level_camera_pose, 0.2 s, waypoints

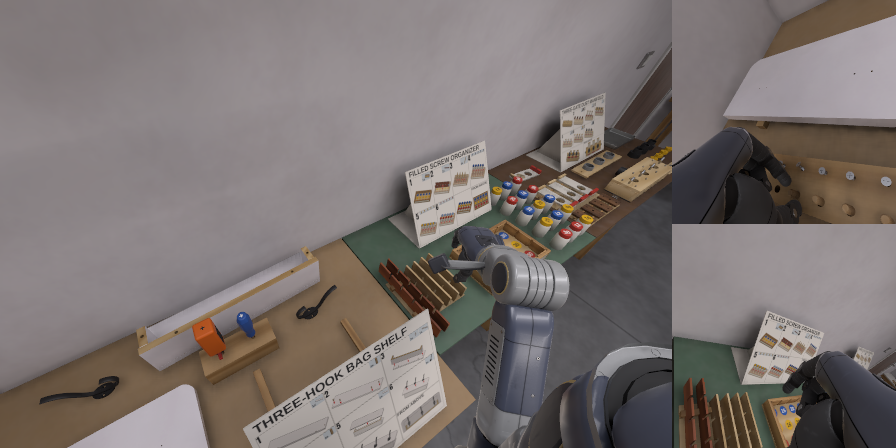R 258 487 373, 4 96 26, 14 -27 95, 42, tips 15 8 125, 15 86 126, 6 44 74, -10 40 66, -21 39 59. L -530 803 -184, 0 100 0, 97 0 -23, 7, tips 15 -31 124, 15 -62 125, 7 -43 74, -10 -40 66, -21 -39 59. Base. Camera 1706, 0 71 70, 100 0 0
R564622343504596526514473595042t500500500i500500500m500500500r500500500l500500500 L368701204500600500597500477007t500500500i500500500m500500500r500500500l500500500 B500500500

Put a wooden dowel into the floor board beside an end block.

R565622343503596526513473595041t499501500l500500501 L367702204500600500597500476003t500496500i500504500r499500500
